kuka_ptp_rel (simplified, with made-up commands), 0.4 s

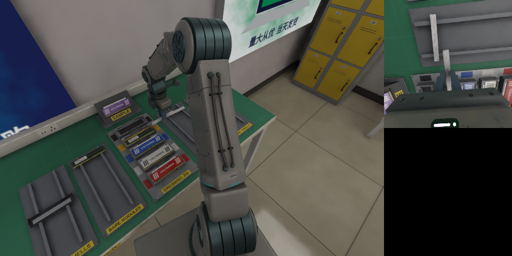R joints 16 37 18 98 -17 47 87, 591 -33 64, 0 -3 -100, -97 -23 0, 13. Torso joints 521. Base. Camera -6 115 674, 59 -29 -76, -44 -90 0

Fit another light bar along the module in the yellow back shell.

PTP_REL {A1 -11.15, A2 0.43, A3 -1.66, A4 -0.43, A5 -0.64, A6 0.05, A7 10.10}
GRIP(7.1)
